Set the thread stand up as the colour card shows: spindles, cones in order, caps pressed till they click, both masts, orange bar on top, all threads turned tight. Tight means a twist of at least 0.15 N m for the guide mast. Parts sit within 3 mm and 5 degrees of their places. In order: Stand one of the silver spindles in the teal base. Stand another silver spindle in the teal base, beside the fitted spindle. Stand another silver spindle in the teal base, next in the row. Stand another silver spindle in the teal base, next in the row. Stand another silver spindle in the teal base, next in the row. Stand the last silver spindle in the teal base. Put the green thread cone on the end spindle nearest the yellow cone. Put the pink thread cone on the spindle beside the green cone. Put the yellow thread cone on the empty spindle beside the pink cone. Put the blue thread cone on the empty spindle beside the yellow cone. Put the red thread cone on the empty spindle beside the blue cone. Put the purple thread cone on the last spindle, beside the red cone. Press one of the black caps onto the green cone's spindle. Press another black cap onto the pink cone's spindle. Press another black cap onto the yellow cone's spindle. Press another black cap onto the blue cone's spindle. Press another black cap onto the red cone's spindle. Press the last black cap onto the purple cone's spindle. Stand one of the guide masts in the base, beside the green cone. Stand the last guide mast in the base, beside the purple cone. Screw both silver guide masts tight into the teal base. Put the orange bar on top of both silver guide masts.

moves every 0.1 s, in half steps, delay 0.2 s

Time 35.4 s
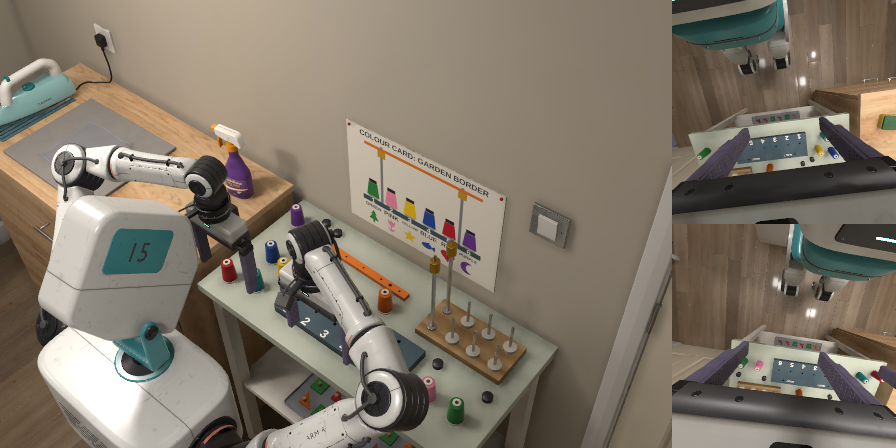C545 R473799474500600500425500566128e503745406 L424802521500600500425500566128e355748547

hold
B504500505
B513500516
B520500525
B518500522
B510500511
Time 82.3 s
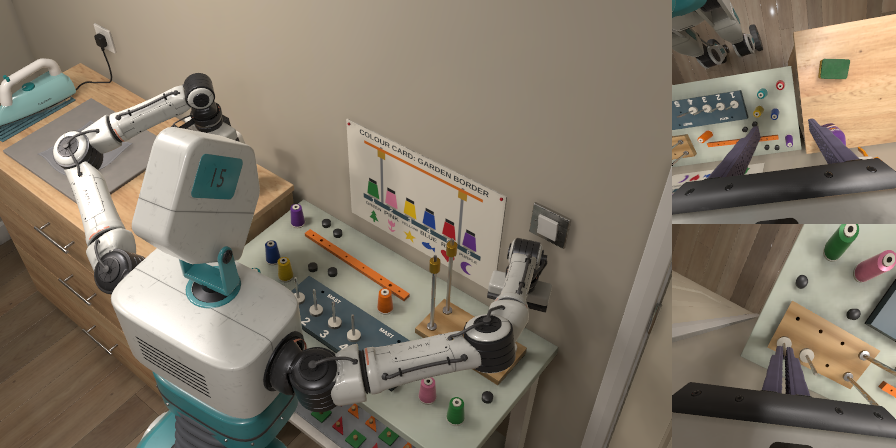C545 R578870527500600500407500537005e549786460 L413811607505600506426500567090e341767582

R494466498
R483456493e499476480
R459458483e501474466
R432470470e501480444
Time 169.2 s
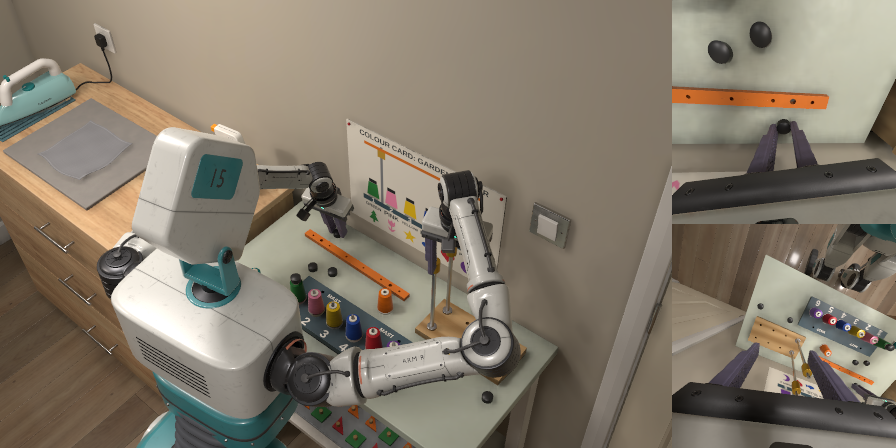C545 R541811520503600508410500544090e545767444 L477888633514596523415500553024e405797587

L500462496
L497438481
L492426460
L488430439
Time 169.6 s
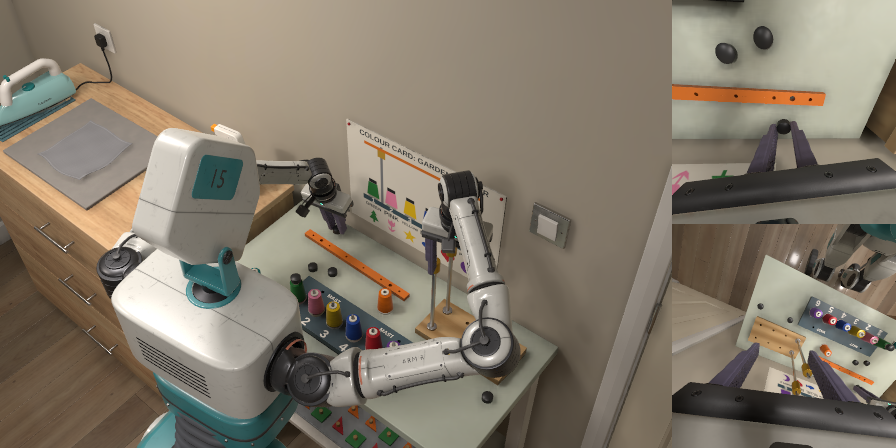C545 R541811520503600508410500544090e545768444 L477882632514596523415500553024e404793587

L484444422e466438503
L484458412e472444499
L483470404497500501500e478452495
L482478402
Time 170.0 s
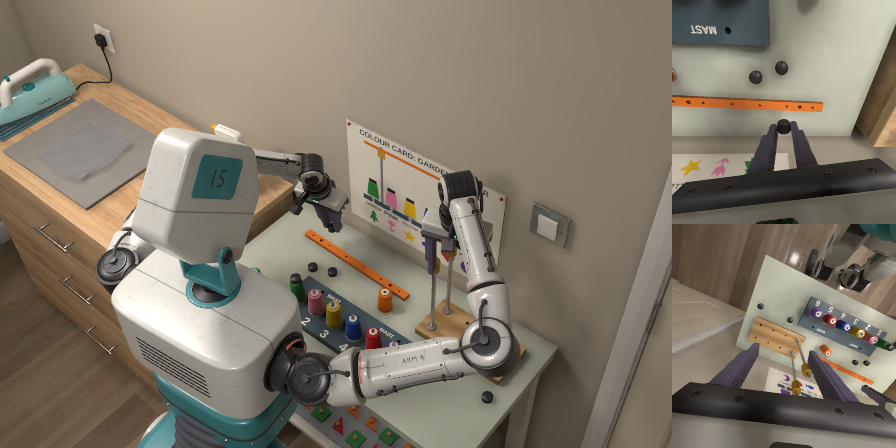C545 R541810520503600508410500544090e545767444 L474868617514596523415500553024e396779589

L482480400
L482480400
L482480400e501464487
L482480400e509464484
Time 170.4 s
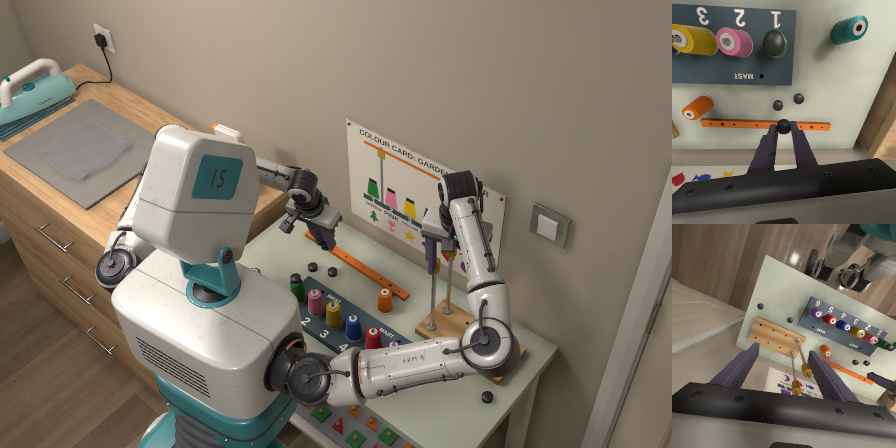C545 R541811520503600508410500544090e545768444 L470863596514596523415500553024e392770588

L482482402e513468484
L483486404e518474483
L484490412e523478481
L488502435
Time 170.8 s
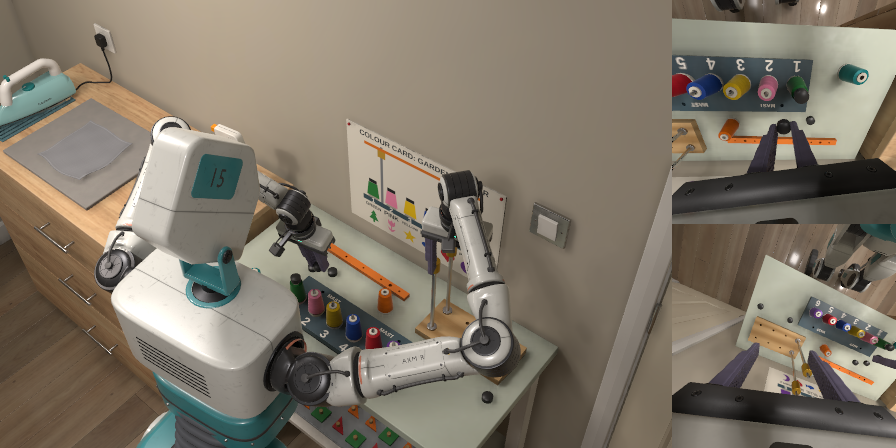C545 R541810520503600508410500544090e545767444 L466858574514596523415500553024e393762584

L494512461
L499510482
hold
hold
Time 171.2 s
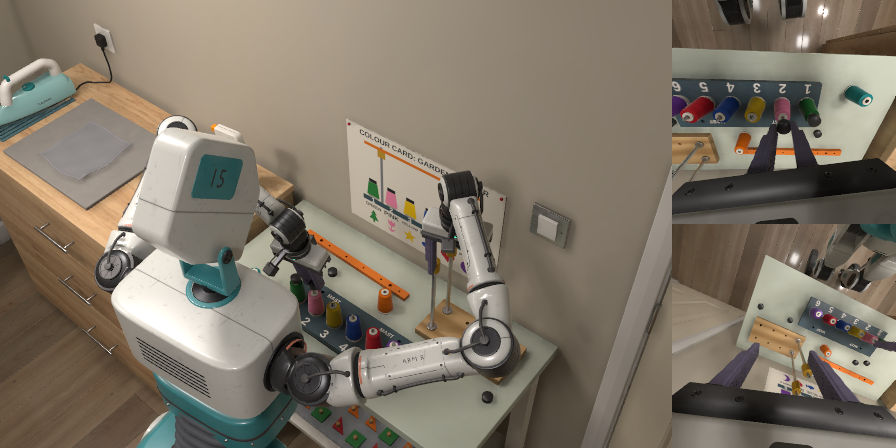C545 R541811520503600508410500544090e545767444 L464859561513596523415500553024e398759581

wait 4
L500502500
L499506502
L497508501
L497506501
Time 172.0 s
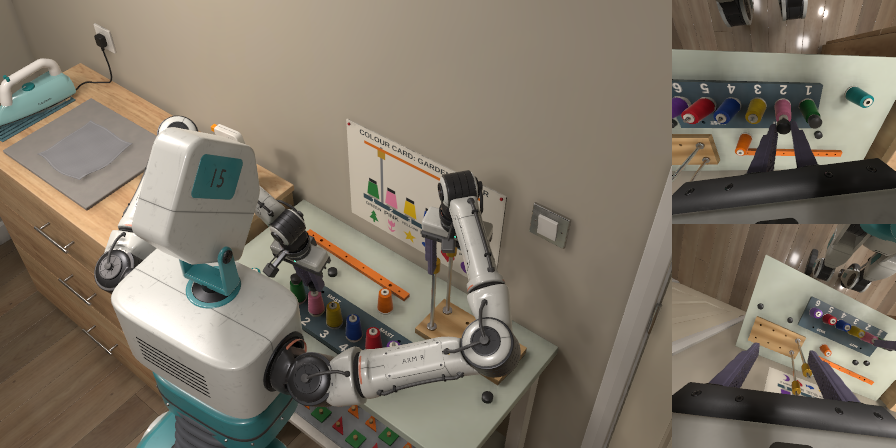C545 R541811520503600508410500544090e545767444 L464859561513597522415500553024e398759581

L500506500
L500506500
L500506500
L500506500
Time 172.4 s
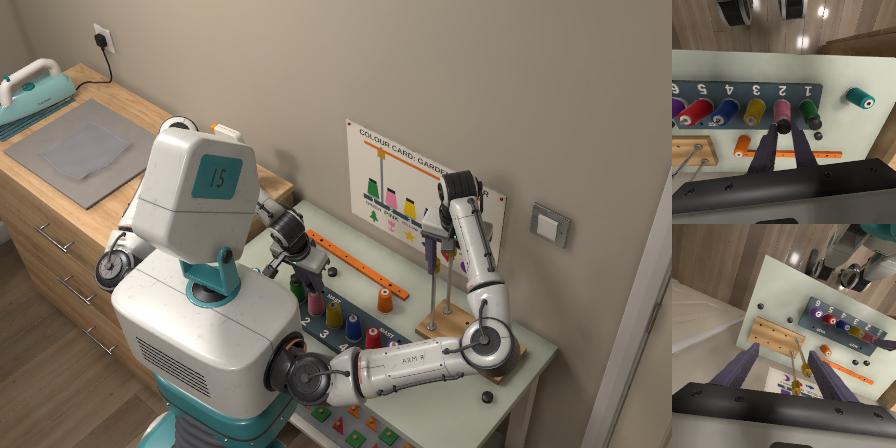C545 R541811520503600508410500544090e545767444 L463861561513597522415500553024e398760582

L500506500
L500506500
L500506500
L500506500
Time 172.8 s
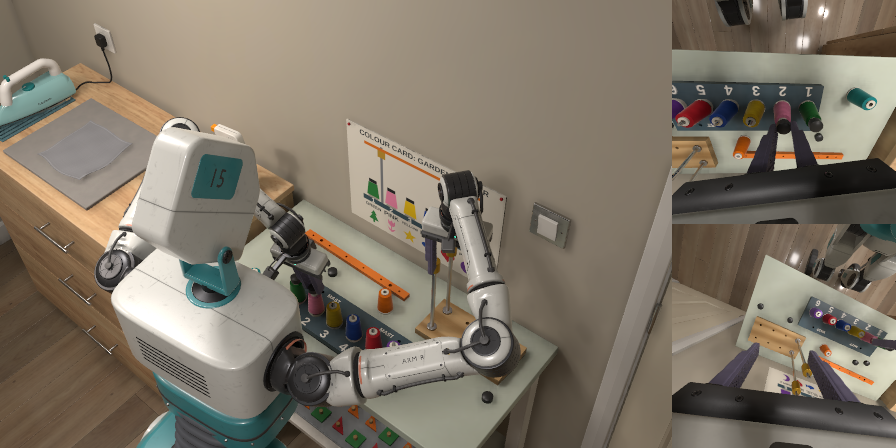C545 R541811520503600508410500544090e545767444 L463862561513597522415500553024e399761582

L500504500
L500502500
hold
hold
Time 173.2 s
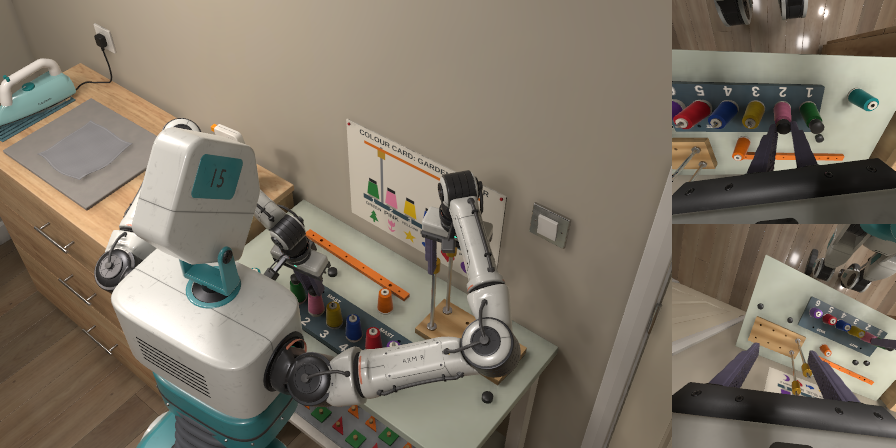C545 R541811520503600508410500544090e545767444 L463863561514597522415500553024e399762582

L500506500
L500514500
L498518499
L498524499
L498524499
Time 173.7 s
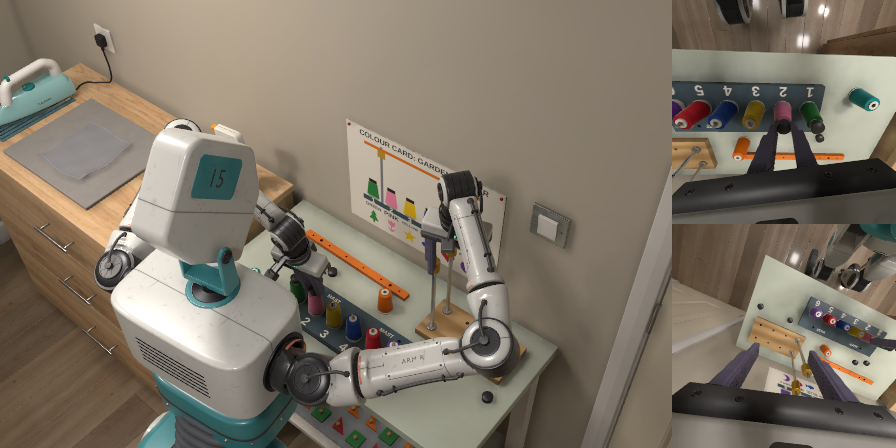C545 R541810520504600508410500544090e545767444 L463864561514596523415500553024e399762582

hold
hold
hold
L501502503500500500500
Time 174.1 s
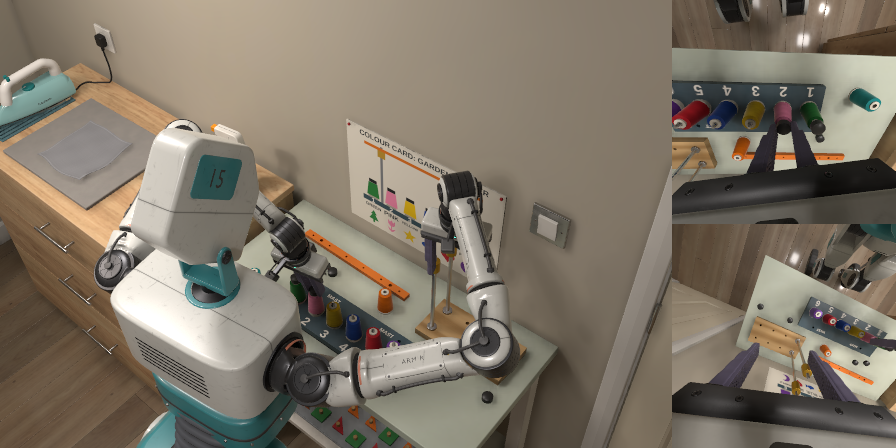C545 R541810520504600508410500544090e545767444 L464864561514596523415500552025e400762582

hold
L502502501
hold
L500500500
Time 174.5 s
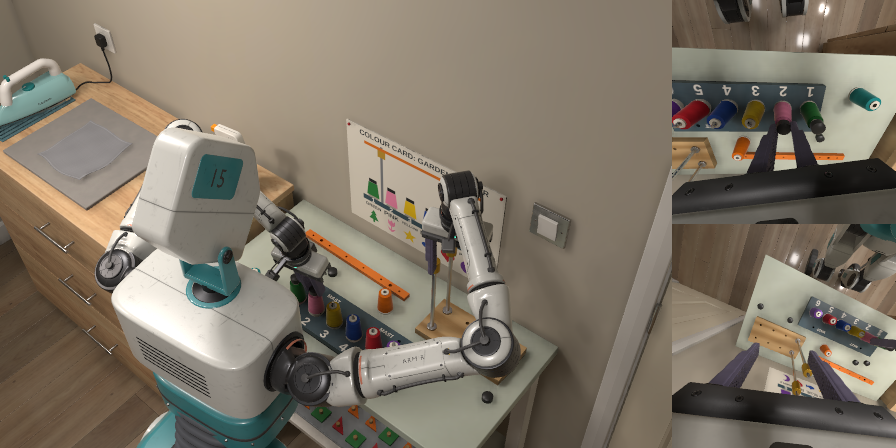C545 R541811520503600508410500544090e545768444 L464864561514596523415500553024e400762582

hold
hold
hold
L500500500500500500511
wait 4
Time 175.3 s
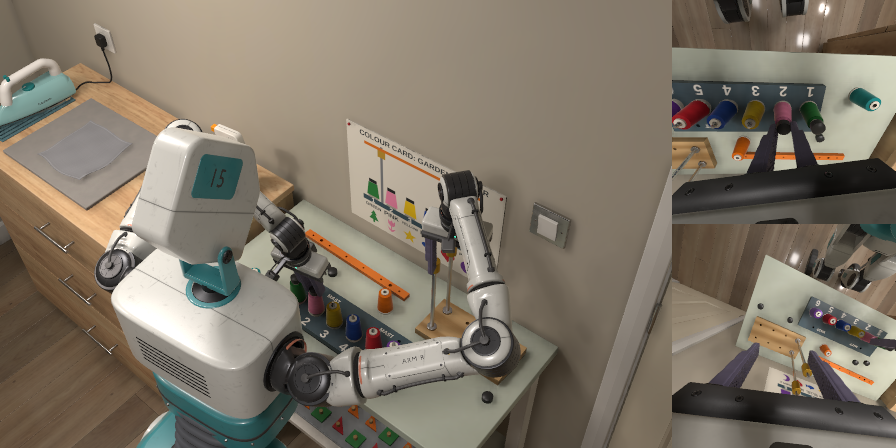C545 R541810520503600508410500544090e545767444 L464864561514596523415500553024e400762582

hold
hold
L500494500499500502500
L498486499497500501500
L497474503497502501500
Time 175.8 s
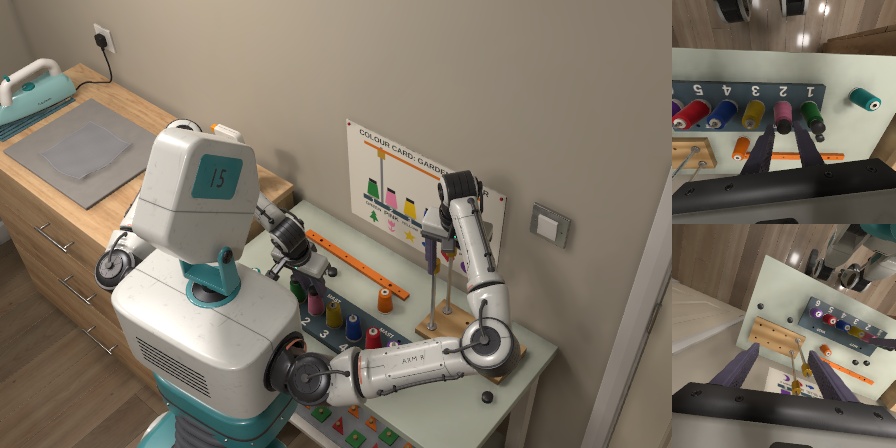C545 R541811520503600508410500544090e545767444 L464864561514596523415500553035e400762582

L497462512497506501508
L498468532494512504500
L494492556491520507500
L494512573490526509500
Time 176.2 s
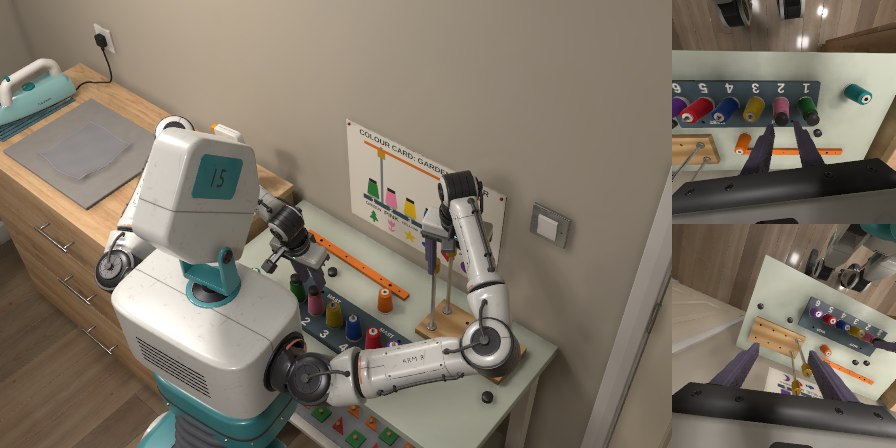C545 R541811520503600508410500544090e545767444 L463857563514597521417500555035e396760583

L495522582490530509500
L493528586489532511500
L491530587491532511500e490536513
L491530585491532511500
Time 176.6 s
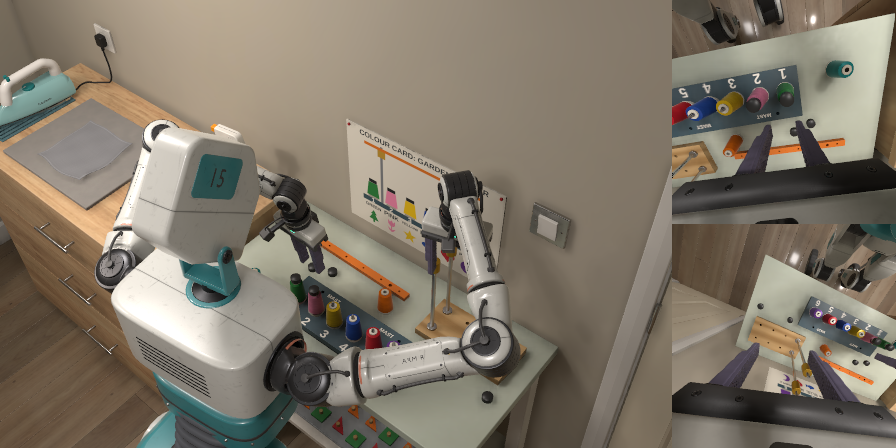C545 R541811520503600508410500544090e545767444 L462860580510599510430500571043e387767588

L491532581493532512500
L493532564495526511500
L497530540498516506500
L499522519499508502500
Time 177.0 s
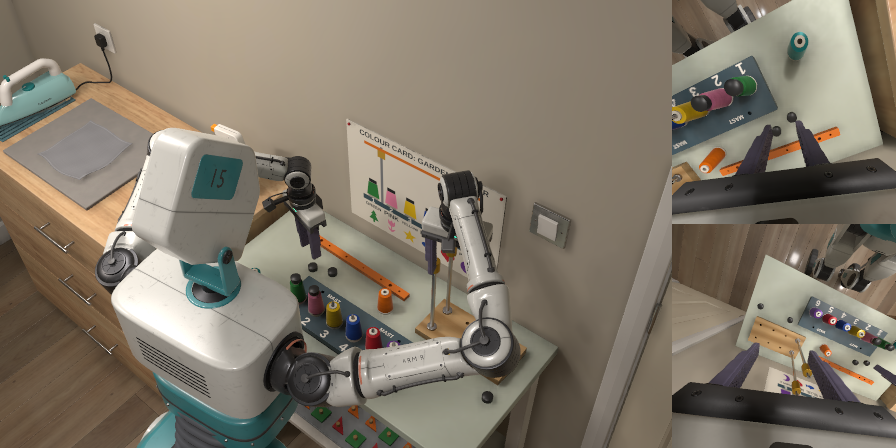C545 R541811520504600508410500544090e545767444 L460867598502600501448500586043e387776590

hold
hold
hold
hold
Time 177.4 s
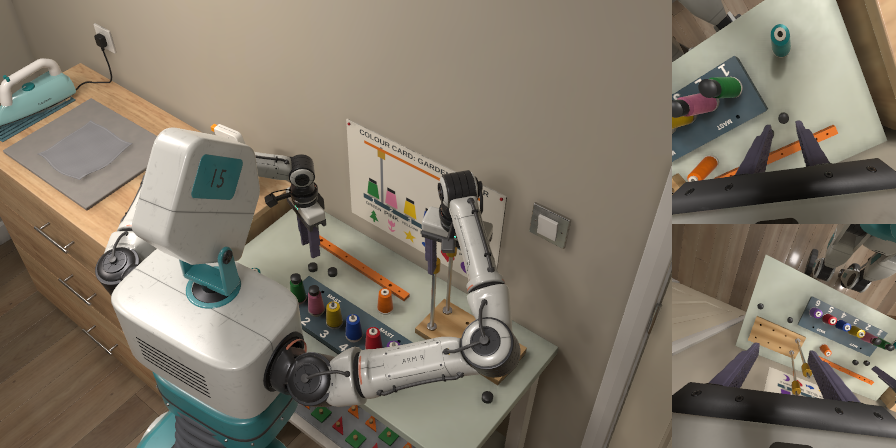C545 R541810520504600508410500544090e545767444 L460871602500600499453501588043e389780591

L500520500
L500542500
L500564500e513528501
L498572499e517532500
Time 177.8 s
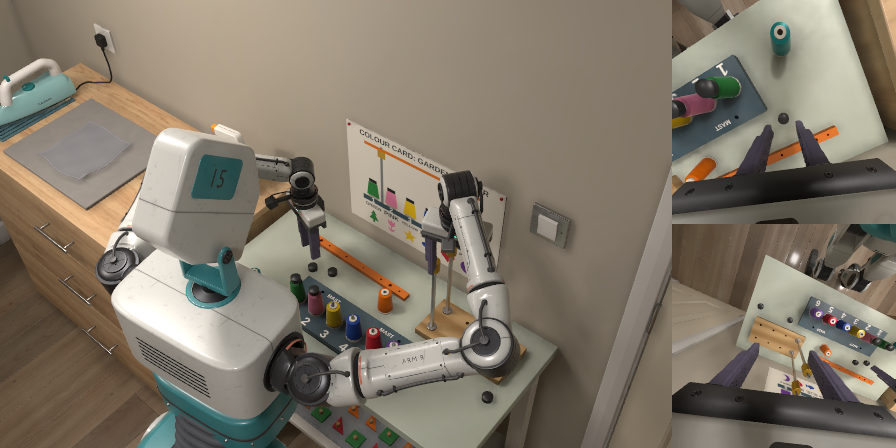C545 R541810520503600508410500544090e545767444 L460874602500600500453500588043e389781591

L499560497502500501500
L500540500
L502518501
L500504500
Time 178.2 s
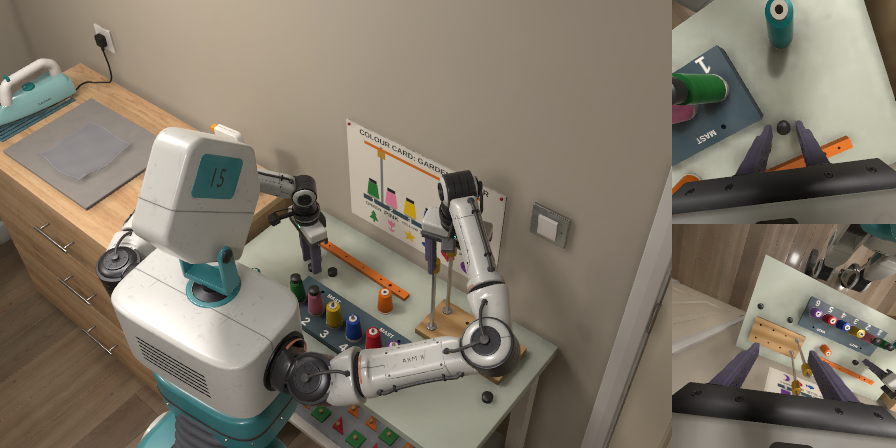C545 R541810520504600508410500544090e545767444 L460887601500600500453499588043e392788591

hold
L500500500500500500460
L500500500500500500460
L500500500500500500460
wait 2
L500500500500500500471
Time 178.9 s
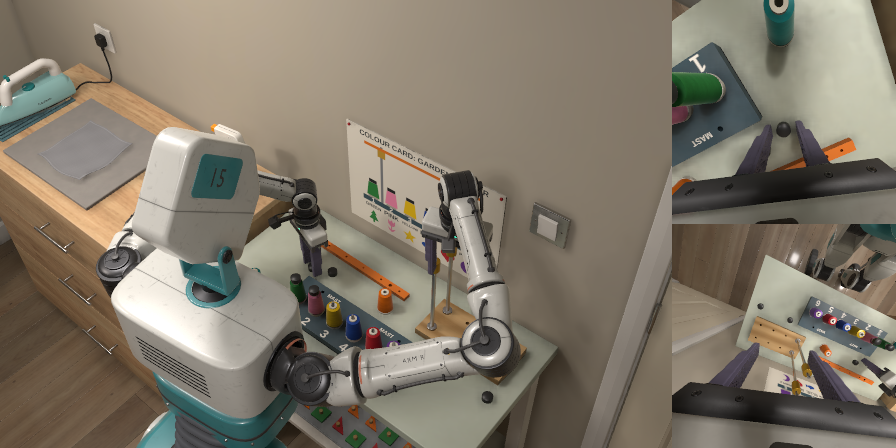C545 R541811520503600508410500544090e545767444 L460889602500600501453499588043e393789591

hold
hold
L501490498
L501474498
L501452492
